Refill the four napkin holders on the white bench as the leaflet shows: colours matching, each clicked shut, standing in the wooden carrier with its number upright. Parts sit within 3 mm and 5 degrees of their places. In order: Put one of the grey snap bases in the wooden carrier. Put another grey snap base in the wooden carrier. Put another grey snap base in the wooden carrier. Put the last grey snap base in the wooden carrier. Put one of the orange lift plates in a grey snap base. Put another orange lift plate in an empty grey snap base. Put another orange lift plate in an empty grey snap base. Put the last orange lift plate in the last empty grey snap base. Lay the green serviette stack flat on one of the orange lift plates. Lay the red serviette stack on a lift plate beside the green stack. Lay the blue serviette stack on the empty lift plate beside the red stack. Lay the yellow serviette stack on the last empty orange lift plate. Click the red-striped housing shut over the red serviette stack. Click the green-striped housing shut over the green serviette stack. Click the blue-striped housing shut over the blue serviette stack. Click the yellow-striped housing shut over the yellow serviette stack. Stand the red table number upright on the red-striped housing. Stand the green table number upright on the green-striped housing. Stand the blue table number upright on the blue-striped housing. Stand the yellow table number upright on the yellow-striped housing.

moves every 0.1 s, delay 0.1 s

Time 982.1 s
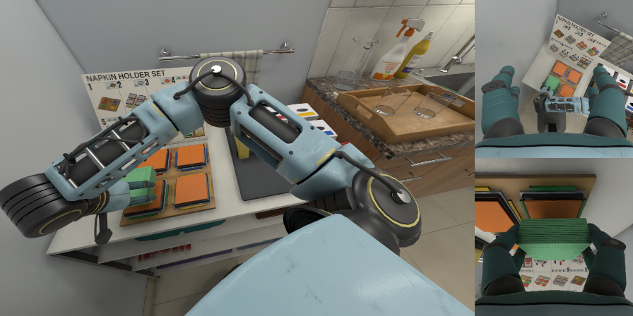C548 R426599304489585552402500480091t518447633i519553633m481553633r481447633e493534318 L429472300463577552578494563111t519566631i519434631m481434631r481566631e447488221 E459549

hold
R501499500
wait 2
R501510499
R501520499
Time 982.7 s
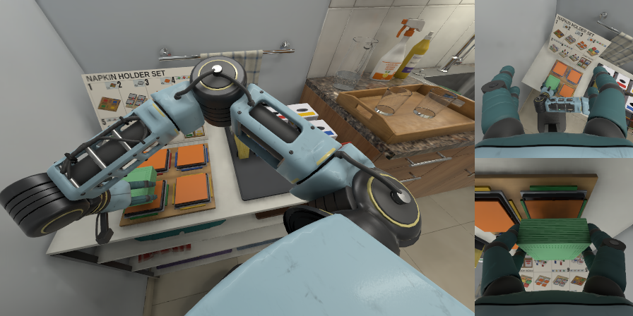C548 R427599305489585552402500480091t518447633i519553633m481553633r481447633e493534319 L429472300463577552578494563111t519566631i519434631m481434631r481566631e447488221 E459549

R501526499
R500524499t500509502i500485502m500484502r500518502
R501517499500500500500t500503501i500495501m500495501r500506501
R501509499t500499500i500501500m500501500r500499500
